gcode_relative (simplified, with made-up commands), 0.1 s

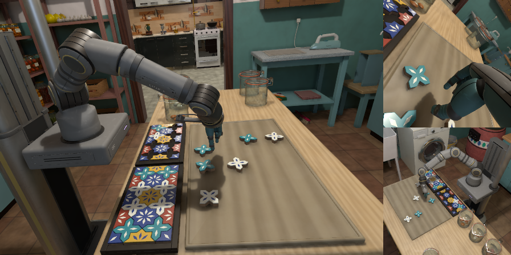R 531 -98 849, 0 1 -100, 37 93 1, 22, tips 12 15 104, 13 63 106, 6 37 63. Base. Camera 491 -727 1223, -4 90 -44, 100 1 -8

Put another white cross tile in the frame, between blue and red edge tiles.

G91 G1 X12.8 Y-9.1 Z-2.4 A0.1 B0.1 C-3.8 S22.3
